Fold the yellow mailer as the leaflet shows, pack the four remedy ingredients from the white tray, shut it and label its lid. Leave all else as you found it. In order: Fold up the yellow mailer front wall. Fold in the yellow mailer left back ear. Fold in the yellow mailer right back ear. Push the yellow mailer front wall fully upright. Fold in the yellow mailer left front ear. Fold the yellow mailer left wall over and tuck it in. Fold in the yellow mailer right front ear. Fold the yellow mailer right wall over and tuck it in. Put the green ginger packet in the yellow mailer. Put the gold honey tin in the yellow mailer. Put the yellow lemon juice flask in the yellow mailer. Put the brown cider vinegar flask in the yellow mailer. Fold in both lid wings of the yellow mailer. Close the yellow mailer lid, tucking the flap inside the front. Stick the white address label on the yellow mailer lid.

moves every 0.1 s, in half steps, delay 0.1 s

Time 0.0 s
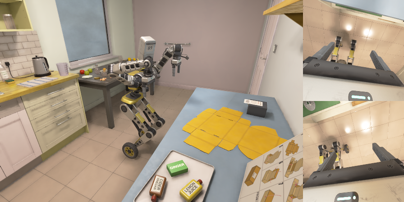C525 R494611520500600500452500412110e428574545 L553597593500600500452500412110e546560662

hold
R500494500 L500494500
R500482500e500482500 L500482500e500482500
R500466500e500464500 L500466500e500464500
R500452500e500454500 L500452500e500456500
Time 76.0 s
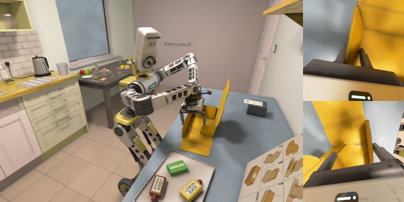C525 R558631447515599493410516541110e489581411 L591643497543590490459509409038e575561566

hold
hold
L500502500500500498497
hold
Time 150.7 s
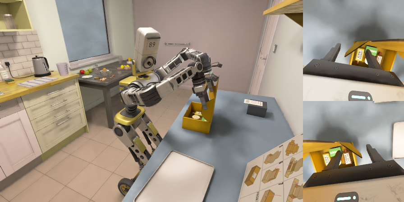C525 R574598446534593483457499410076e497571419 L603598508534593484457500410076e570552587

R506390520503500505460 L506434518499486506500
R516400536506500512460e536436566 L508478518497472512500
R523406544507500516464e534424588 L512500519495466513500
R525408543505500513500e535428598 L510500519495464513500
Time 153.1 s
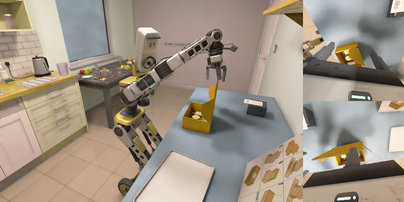C525 R589567456524596488457500410000e515552453 L611590523504600491563491423110e570552586

R491516504 L495522497496480507500
R497524503 L495522497496480507500
R500524502 L497522497496480507500
R498520502 L497522497498480510500
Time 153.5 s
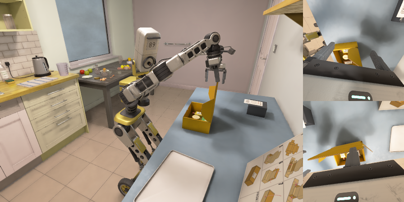C525 R588571457524596488457500410000e513553448 L610595522500599489574493433110e571554587

R487518505 L495520497498478510500
R477522509 L497522495496478507500e499500504
R473528512 L497522495496480507500e499500506
R473536512 L497520495498480508500
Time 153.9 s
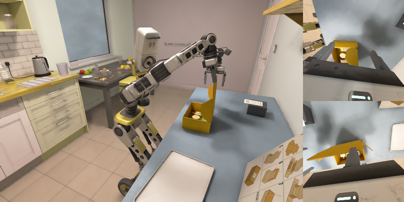C525 R583572459525596488457500410000e510553443 L609599522496599487584496446110e572555588

R475540511501500504500 L497522493498480508500
R475548511 L498522491496482507500
R468558513508498502500 L491514477499488506500
R461566518513496497500 L481504457
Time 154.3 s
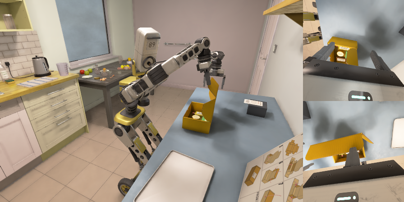C525 R576579463525596490457502410000e505555435 L607603520492598484590500457110e572556588

R471580512518494494500 L471500436500500500500
R489592504518494494500 L468502425500500500480
R512592492513496495500e487548458 L466500414e494488435
R528580486509498496500 L468500413500500500460e492490428
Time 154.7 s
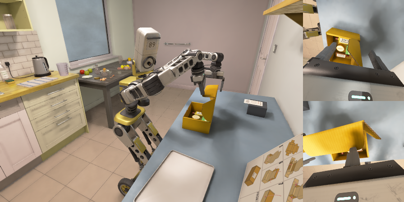C525 R573596464530595502461514409000e500565424 L601603504492599485590500457090e572554577

R521550488 L487500440
L507502469498502500469
R502504498 L519500488
R496500499500500500500 L518500492500500500483
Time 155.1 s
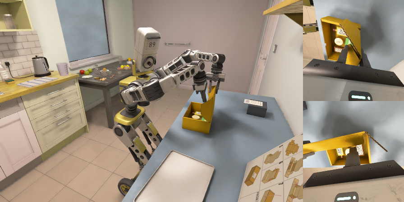C525 R576602463531595504461516409000e500568422 L600603496492598484590500457030e572555568

R462494494504498499500 L516502491
R430490484507498497500 L512502492
R423490460509498496500 L507502495
R437496441512496494500 L502502498498500500540
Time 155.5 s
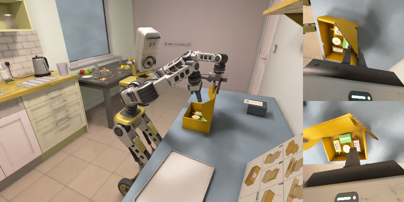C525 R564600459533594508463521410000e490570415 L603603494492599485590501457014e572556565

R451500425513496495500 L495502503498500500540
R467500419513496495500 L486502507500500500540
R499500422511496496500 L475502513500500500540
R534500432507498497500e498508498 L465502517500500500540
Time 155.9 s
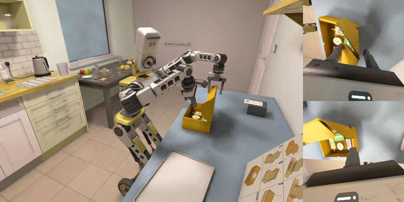C525 R558600442536591518467531411000e476578408 L600603496492599485590501457093e572555568

R564500453504498499500 L477500513498500500517
R578498472
R556502488 L500500500500500500500
hold
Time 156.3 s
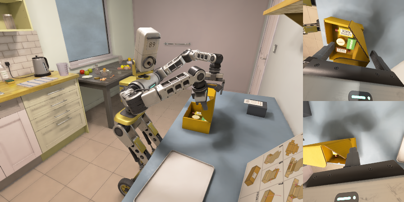C525 R571600435536591521468533411000e485577411 L597603497492598484590500457110e572554572

L498498500
hold
R502500500
L501500504
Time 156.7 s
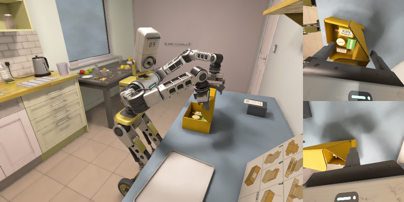C525 R571600435537591520468533411000e485577411 L597603497492598484590500457110e572554572

L509500523
L517500543e500496535
L521500552
L522500556
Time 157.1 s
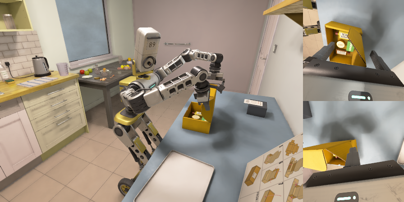C525 R571600435537591520468533411000e485577411 L600603505492598484590500457110e572554578

L532500575
L545498584500500500460
L565490537500496500460e507510495
R499500504 L573486477502492500468
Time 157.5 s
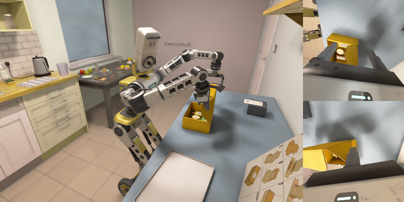C525 R571600436537591520468533411000e485577411 L610602518492598483591500458070e573556586

R493502523 L529490451
R487502548 L477496458
R487500559 L456498470
R492500552 L460500470500500500500
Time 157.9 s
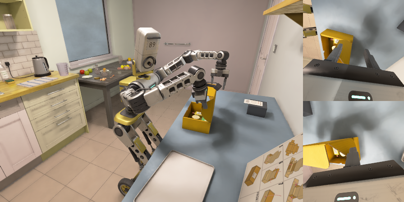C525 R569601443537591520467533411000e485577411 L609601510493599485592500460066e573556577

R502502544 L469502466500502500500
R508502539 L473500465500506500500
R506502530 L480500471498518498500e494494482
R500502520 L482500478497530495500
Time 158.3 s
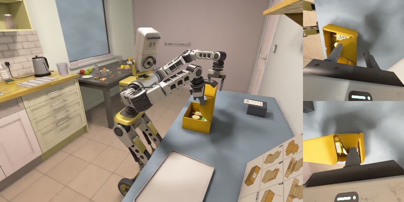C525 R570601452537591520467533411000e488576413 L604601503493599485589500454066e572555574

R490504516e492496498 L476502486495536495500
R482508516e485498495 L470506495495536493496
R476514515e481504492 L467510503495532487500
R472520514e481506492 L466512507491528477500
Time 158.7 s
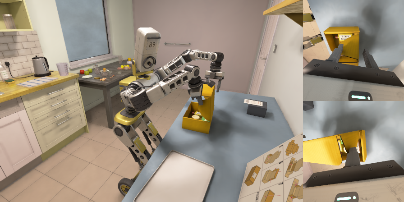C525 R566603455537591520467533411000e485575412 L598602502496599484574492433062e572554577

R471528512 L467520511488520473500
R471536512 L468526515488512471500
R471546510 L470536516488508471500
R473550510 L472542516488506471497
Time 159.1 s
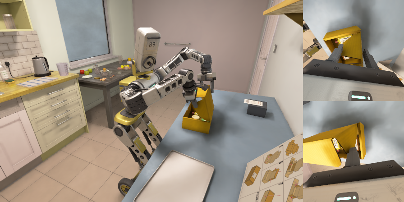C525 R560610457537591520468533411000e481579409 L591607505515595474562470427062e569552590

R478552507 L474550515488502473497
R482552506 L478552514491500477500e486492524
R489542504 L481544510496500489500e490492510
R489526502500502500500 L488530508500502498500
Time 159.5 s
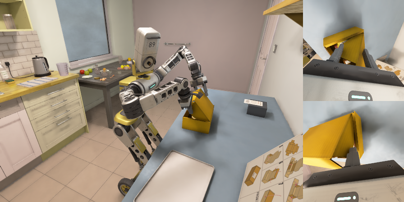C525 R556620459537591520467533411000e477583408 L586615507531589465554454430059e566550596

R463492500500506498500 L497520505504510499500
R432458503501510494500 L505512505507520495500
R421440521501518494500 L507508504510524494500
R433444542501524496540e472464506 L510506502510526494500
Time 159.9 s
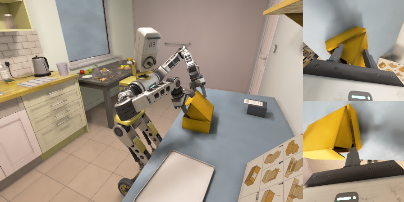C525 R542612462542589517460535415000e467582406 L586617508529588463541454421059e567552598

R470460571501526496540 L510506502508526494500
R504484591499528496540 L510506502508526494500
R527512598498530498540 L510504500508526494500
R537532592498528498500 L510504500508526492500
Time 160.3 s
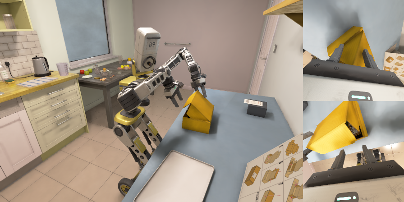C525 R543610478547588507446535424080e481570412 L588616508527588461524455414059e568554600

R551538581500518498500e607462561 L510504500508526492500
R561536565e590482555 L510504500508526492500
R557536531e557504531 L510506500508526494500
R543534499 L508508500508524494500
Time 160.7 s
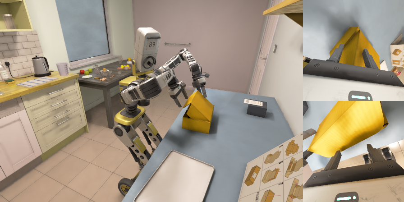C525 R554618491547588503440535428080e500566423 L589616508525588459504457410059e570557601

R530528486 L502512502507516495500
R521524488 L497518503
R510524494 L492524506
R498526500 L490530506
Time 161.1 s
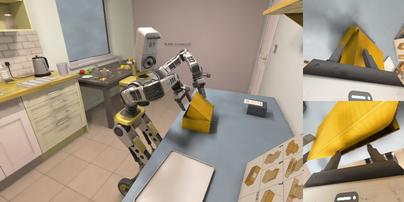C525 R558624490548588504440536428080e501569422 L589618508525588459496458409059e570558602

R491530504 L490536506
R483526502 L490540506e503502495
R465508490 L492542506e503502495
R452484469503500507460 L497538503e505504495
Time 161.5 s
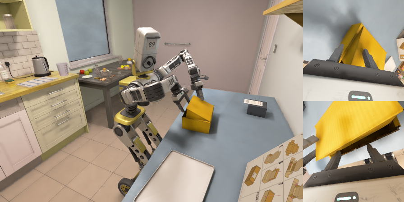C525 R553626488548588503441534427080e500570422 L586625510524588458496458409059e570558602

R460460450496490509460 L500536502e508506492
R474456443488480516460 L502534502
R483458437485474521500 L504536501
R484460433483474523500 L504532501e512516492
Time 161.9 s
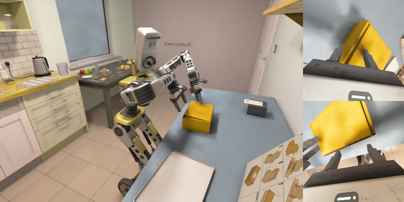C525 R547617478538592502447524419055e488569415 L585630510524588459496459409059e572560601

R488460428481476520475 L506522501502498500500
R492464416483478521500
R504474402488486518500
R512484394490496516500e474508488
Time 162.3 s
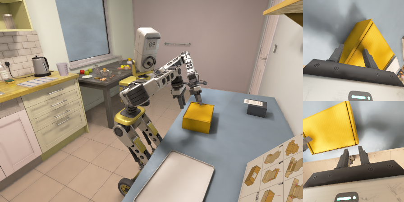C525 R546610460525597496458507410030e482571412 L585631510524587458496458410059e573562602

R516490391493500515500e479506491
R517492397495502513500
R511496435496502507500
R505500477
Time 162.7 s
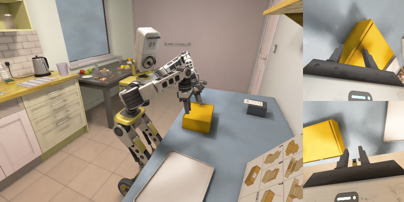C525 R548608440516599493457501410030e478572411 L585631510524587458496458410059e573562602

R502500498
hold
hold
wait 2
R504500501
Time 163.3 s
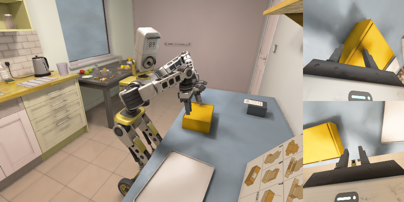C525 R548608440516598492457500410030e478572411 L585631510524587458496458410059e573562602

hold
hold
hold
L514470503507500497500
L525434506510504494500
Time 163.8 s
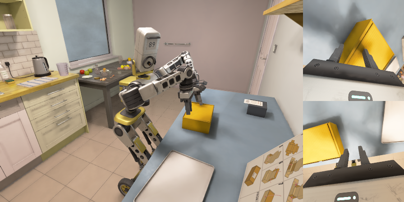C525 R549608440516598492457500410030e478572411 L585631510524588458496458409059e572561602

L541442509514514485500
L554478514517520479500
L564500514518524475500
L564504514518524475500
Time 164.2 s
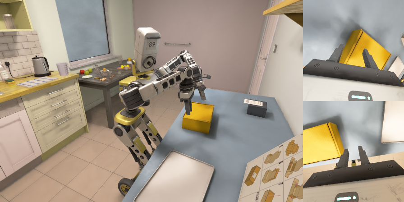C525 R549608440516598492457500410030e479572411 L595621512530588464481468407059e571560603

L562504516518524473500e501500494
L562502514518524473500
L560500514518524473500e508514500
L559502513518522475481e512520503
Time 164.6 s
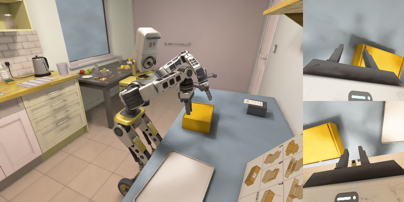C525 R549608440516598492457500410030e478572411 L610622515542585469457489410059e572562602

L557502513516522475500
L555500510516524475500
L555500512518524473500
L553500512518522473500e510522502
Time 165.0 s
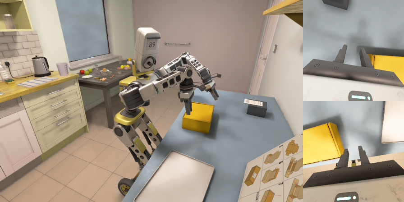C525 R549608440516598492457500410030e479572411 L620622517551581471443506418040e574564602

L551498509518522475500e511526505
L551500511518522475500e506514501
L547498509518522473500e503510503
L545498508518522473500e509524506
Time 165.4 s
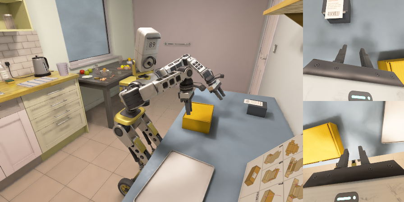C525 R549608440516598492457500410030e479572411 L631622520561574472434529431040e576568602

L545498508518522475500
L543498510518524475500
L539496507518524473500
L538498506518522473500
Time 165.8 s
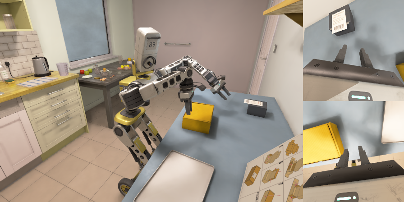C525 R549608440516598492457500410030e479572411 L641622521570565470431550448040e577572604

L536498506518522475500e504522509
L535498508520522476500
L533498507520522474500
R500500500 L530496505518522473500
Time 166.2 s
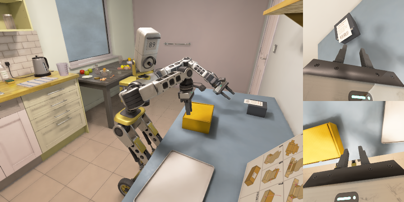C525 R549608440516598492457500410030e479572411 L649621523576556467435569468040e577575605

L526496504518522475500e501520513
L525496506520524476500e501522515
L523498505520524476500e499516514
L521496505518522475500
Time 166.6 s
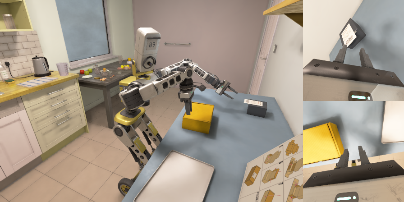C525 R549608440516598492457500410030e479572411 L654620524579547461446583489040e577579608

L518496504518522475500
L516496504520522476500
L516496504520522474500
L514498503518520475500
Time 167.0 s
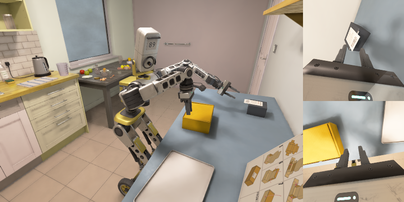C525 R549608440516598492457500410030e479572411 L659619525580537452465593512040e577581610

L510500502511514486500
L504498501
hold
hold
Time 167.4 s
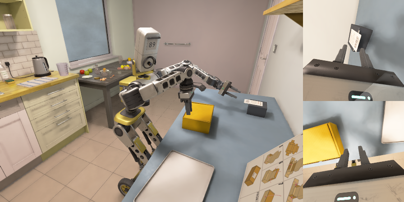C525 R549608440516598492457500410030e479572411 L660619525579534449471594519040e577581610

hold
L518530492
L535556483500500500488
L542550479
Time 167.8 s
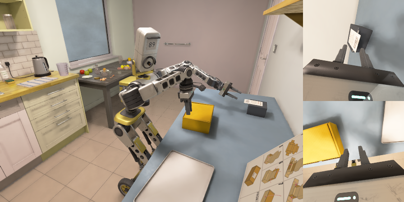C525 R549608440516598492457500410030e478572411 L665627522579535449471594519028e579585607

L538518478
L536502477
L533506479
L522506486
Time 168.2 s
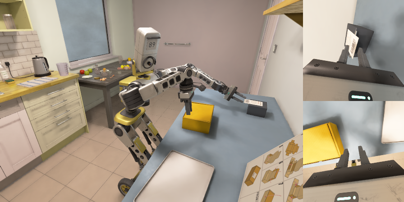C525 R549608440516598492457500410030e479572411 L671628518579534449471594519028e583587598

hold
hold
L500498500500500500472
L500500500
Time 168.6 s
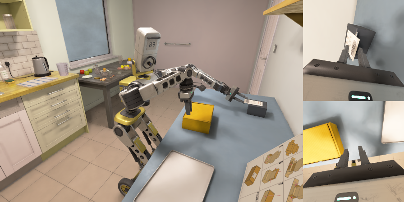C525 R549608440516598492457500410030e479572411 L672628518579534449471594519022e583587597

hold
hold
hold
hold
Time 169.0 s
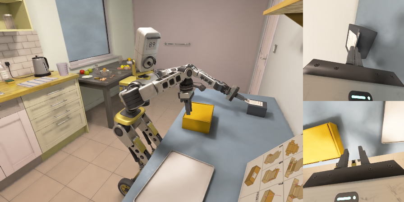C525 R549608440516598492457500410030e479572411 L673627518580533449472594518000e583588597

hold
L498510502502500502500
hold
hold
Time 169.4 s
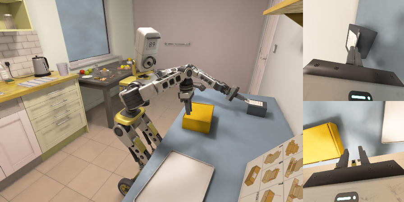C525 R549608440516598492457500410030e479572411 L673627518580533449472594518000e583588597

L498502502
L500494502
L500484500
L500474500
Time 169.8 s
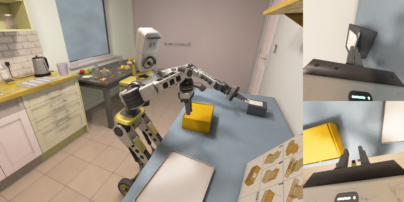C525 R549608440516598492457500410030e479572411 L673626517579534449471594518000e583586597

L500464500
L496454499
L479440495
L455434490500498500500e485466523
